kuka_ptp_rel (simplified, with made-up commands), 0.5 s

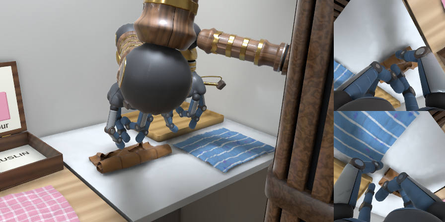R joints -16 -9 -13 107 -2 -98 -54, 415 -37 107, 0 0 -100, 13 99 0, 45, tips 0 -35 179, -27 0 125, 0 30 179, -79 0 189. L joints -66 -20 38 112 12 -96 -53, 417 162 108, 0 0 -100, -12 99 0, 45, tips 0 35 178, -27 0 119, 0 -30 179, -18 0 174. Torso joints 623. Camera -353 691 516, 72 -62 -32, -64 -77 3

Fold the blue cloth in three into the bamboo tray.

R: PTP_REL {A1 8.80, A2 -7.87, A3 6.01, A4 6.14, A5 0.50, A6 3.10, A7 18.39}
R: SET_index({index_x 1.1, index_y 0.0, index_z -7.0})
R: SET_ring({ring_x 25.0, ring_y 0.0, ring_z -0.3})
L: PTP_REL {A1 4.61, A2 7.12, A3 -13.24, A4 -3.30, A5 -6.73, A6 -0.14, A7 39.32}
L: GRIP(45.2)
L: SET_index({index_x 0.6, index_y 0.0, index_z -3.8})
L: SET_ring({ring_x 18.3, ring_y 0.0, ring_z -13.3})
